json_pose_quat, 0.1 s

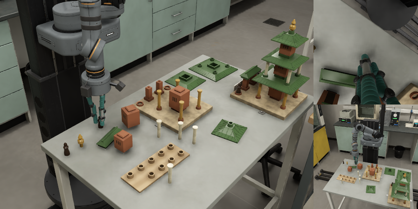R 324 -108 34, 0 -1 -100, -97 25 0, 16. Camera 1225 -765 856, -56 60 -57, 73 68 0
{"arm": {"position": [0.324, -0.108, 0.034], "rotation": [0.002, 0.614, -0.789, 0.003], "gripper": 0.016}}

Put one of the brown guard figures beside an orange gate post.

{"arm": {"position": [0.324, -0.108, 0.037], "gripper": 0.012}}
